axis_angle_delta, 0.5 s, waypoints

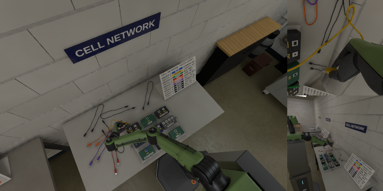R 238 -652 1053, -93 0 -37, 16 -90 -41, 2, tips 15 33 125, 16 55 126, 6 45 63, -10 43 55. Base. Camera 289 -386 2116, -26 -33 -91, -81 58 2

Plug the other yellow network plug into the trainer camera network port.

position: -0.2 1.1 -6.4; rotation: -0.66 -0.53 -0.53 31.8; gripper: 0.0; thumb: 0.2 1.3 -0.3; index: 0.3 -1.3 -0.5; middle: 0.0 0.0 0.0; ring: 0.0 -0.1 0.0
base: 0.0 0.0 0.0
